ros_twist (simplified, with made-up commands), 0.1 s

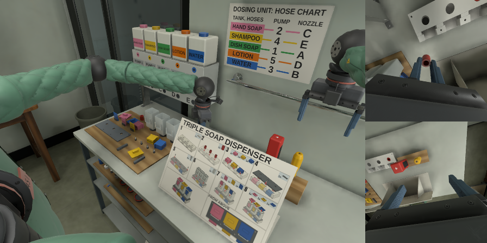R 814 -405 350, 0 0 -100, 0 -100 0, 110. L 798 22 140, -1 0 -100, -57 -82 0, 22. Base. Camera 163 -458 669, 62 58 -52, 68 -73 0

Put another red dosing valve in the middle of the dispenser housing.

right_twist: {linear: {x: 0.000, y: 0.000, z: 0.000}, angular: {x: 0.00, y: 0.00, z: 0.00}}
right_gripper: {position: 0.110}
left_twist: {linear: {x: 0.177, y: -0.227, z: -0.067}, angular: {x: -0.01, y: 0.00, z: 0.15}}
left_gripper: {position: 0.000}
cmd_vel: {linear: {x: 0.000, y: 0.000}, angular: {z: 0.00}}
